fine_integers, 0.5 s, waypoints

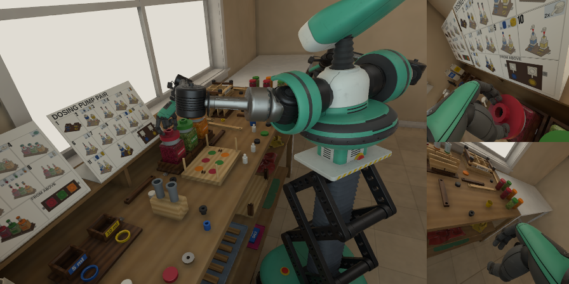R 460 -326 208, 0 -1 -100, 98 -18 0, 32, tips 16 23 125, 23 70 126, 6 70 126, -10 40 66, -22 39 60. L 467 510 187, 1 -1 -100, 19 -98 1, 46, tips 15 -16 124, 24 -77 125, 7 -77 125, -10 -40 66, -21 -39 60. Base. Camera -565 710 670, 81 -32 -48, -42 -90 -10
46025,-32618,20780,24087,20115,-139,3182,1564,2325,12493,2334,6970,12558,642,7045,12581,-991,4019,6577,-2163,3939,5972,46715,50984,18716,31212,2938,110,4603,1518,-1604,12434,2411,-7680,12503,656,-7735,12483,-970,-4046,6561,-2143,-3895,5966,0,0,0

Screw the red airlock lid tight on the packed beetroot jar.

46037,-32618,20824,24086,20118,-134,3175,1567,2349,12498,2331,6965,12559,640,7049,12578,-1000,4017,6566,-2140,3919,5918,46693,50942,18736,30277,8548,0,4579,1559,-1611,12434,2417,-7646,12500,653,-7669,12477,-974,-4030,6484,-2070,-3909,5993,-4,5,-1
